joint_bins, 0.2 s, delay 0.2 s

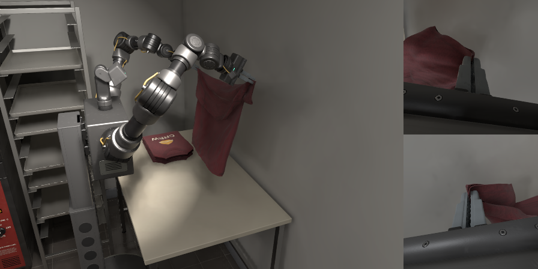R joints 159 41 -116 86 -69 10 44, 599 -354 723, 86 4 -50, -50 -3 -86, 3. L joints 155 32 -113 110 -72 -3 78, 576 243 633, 86 3 -50, 50 2 86, 3. Torso joints 790. Base. Camera -17 -1478 1079, 31 85 -43, 94 -34 1

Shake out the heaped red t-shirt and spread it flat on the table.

126 136 130 149 126 120 140 0 125 129 127 147 125 119 146 0 128 128 128 128
